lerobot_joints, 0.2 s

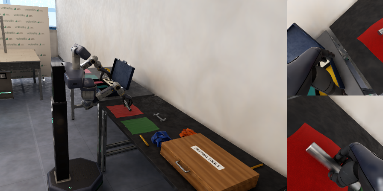R joints -74 53 60 99 -48 -82 -6, 498 5 916, 1 0 -100, 100 4 1, 17, tips 15 31 124, 20 62 125, 4 64 125, -12 65 122, -27 60 109. L joints 83 87 -49 123 87 -97 37, 374 301 1086, 0 0 -100, -100 0 0, 96, tips 15 12 123, 21 -106 124, 4 -106 125, -13 -107 122, -28 -104 102. Torso joints 534. Base. Camera -304 -1887 1799, 43 83 -35, 90 -43 8
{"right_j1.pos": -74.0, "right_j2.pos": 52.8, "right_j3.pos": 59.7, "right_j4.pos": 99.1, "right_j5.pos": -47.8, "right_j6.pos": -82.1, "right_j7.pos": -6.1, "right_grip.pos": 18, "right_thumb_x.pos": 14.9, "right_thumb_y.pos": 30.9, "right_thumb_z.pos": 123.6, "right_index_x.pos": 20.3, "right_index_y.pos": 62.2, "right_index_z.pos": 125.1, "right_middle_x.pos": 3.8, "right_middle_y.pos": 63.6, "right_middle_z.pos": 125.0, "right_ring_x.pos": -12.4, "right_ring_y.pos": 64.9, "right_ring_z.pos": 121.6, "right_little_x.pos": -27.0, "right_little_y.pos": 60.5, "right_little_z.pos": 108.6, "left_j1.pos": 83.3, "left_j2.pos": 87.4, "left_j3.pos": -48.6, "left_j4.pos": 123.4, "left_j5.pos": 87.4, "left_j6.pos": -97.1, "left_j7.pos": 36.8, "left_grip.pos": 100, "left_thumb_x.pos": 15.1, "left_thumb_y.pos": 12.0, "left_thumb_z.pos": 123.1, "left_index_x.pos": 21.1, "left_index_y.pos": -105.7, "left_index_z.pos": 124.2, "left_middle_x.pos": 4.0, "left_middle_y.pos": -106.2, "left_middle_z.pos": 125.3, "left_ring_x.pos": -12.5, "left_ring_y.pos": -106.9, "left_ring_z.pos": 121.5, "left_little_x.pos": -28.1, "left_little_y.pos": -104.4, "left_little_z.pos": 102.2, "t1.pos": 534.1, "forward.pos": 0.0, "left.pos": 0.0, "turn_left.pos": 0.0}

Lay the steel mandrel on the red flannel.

{"right_j1.pos": -79.0, "right_j2.pos": 50.0, "right_j3.pos": 60.7, "right_j4.pos": 100.0, "right_j5.pos": -48.4, "right_j6.pos": -81.4, "right_j7.pos": -1.8, "right_grip.pos": 2, "right_thumb_x.pos": 14.5, "right_thumb_y.pos": 58.8, "right_thumb_z.pos": 111.7, "right_index_x.pos": 20.1, "right_index_y.pos": 45.2, "right_index_z.pos": 118.9, "right_middle_x.pos": 4.0, "right_middle_y.pos": 55.1, "right_middle_z.pos": 121.6, "right_ring_x.pos": -12.0, "right_ring_y.pos": 60.9, "right_ring_z.pos": 120.3, "right_little_x.pos": -27.6, "right_little_y.pos": 61.0, "right_little_z.pos": 109.3, "left_j1.pos": 83.4, "left_j2.pos": 87.4, "left_j3.pos": -48.5, "left_j4.pos": 123.5, "left_j5.pos": 87.4, "left_j6.pos": -97.1, "left_j7.pos": 36.8, "left_grip.pos": 100, "left_thumb_x.pos": 15.1, "left_thumb_y.pos": 12.0, "left_thumb_z.pos": 123.1, "left_index_x.pos": 21.1, "left_index_y.pos": -105.7, "left_index_z.pos": 124.2, "left_middle_x.pos": 4.0, "left_middle_y.pos": -106.2, "left_middle_z.pos": 125.3, "left_ring_x.pos": -12.5, "left_ring_y.pos": -106.9, "left_ring_z.pos": 121.5, "left_little_x.pos": -28.1, "left_little_y.pos": -104.4, "left_little_z.pos": 102.2, "t1.pos": 534.5, "forward.pos": 0.0, "left.pos": -0.2, "turn_left.pos": 0.0}
